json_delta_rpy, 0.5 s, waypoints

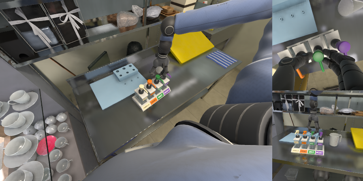R 588 -423 216, 0 0 -100, -18 -98 0, 29, tips 0 -26 177, 15 24 179, -15 26 178. Head -24 53. Camera 123 -38 807, 55 -23 -80, -40 -92 0

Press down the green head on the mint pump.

{"arm": {"position": {"x": 0.6, "y": 0.0, "z": 0.0}, "rotation": {"roll": 0.1, "pitch": 0.1, "yaw": 0.5}, "grip": 0.08, "thumb": {"thumb_x": 0.0, "thumb_y": 9.5, "thumb_z": -3.5}, "index": {"index_x": 0.0, "index_y": -6.8, "index_z": -2.5}, "middle": {"middle_x": 0.0, "middle_y": -6.9, "middle_z": -2.1}}, "head": {"pan": 0.0, "tilt": -0.1}}
